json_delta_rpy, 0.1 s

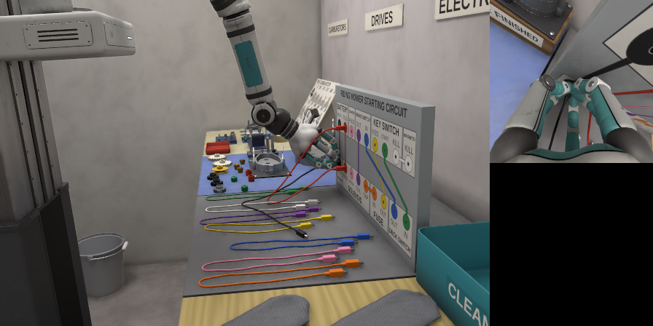R 692 250 95, 78 -4 -62, -24 -94 -25, 4, tips 0 -8 141, 6 -1 140, 5 8 141, -4 13 144, -11 -8 143. Base. Camera 375 -941 416, 4 97 -25, 100 -6 -6

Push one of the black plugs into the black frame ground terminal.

{"arm": {"position": {"x": -2.1, "y": -0.2, "z": 0.0}, "grip": 0.08, "thumb": {"thumb_x": 0.0, "thumb_y": -8.0, "thumb_z": 6.5}, "index": {"index_x": 9.1, "index_y": -3.2, "index_z": 10.4}, "middle": {"middle_x": 5.7, "middle_y": 7.1, "middle_z": 10.7}, "ring": {"ring_x": -4.9, "ring_y": 8.9, "ring_z": 11.8}, "little": {"little_x": -8.0, "little_y": -4.0, "little_z": 10.0}}}
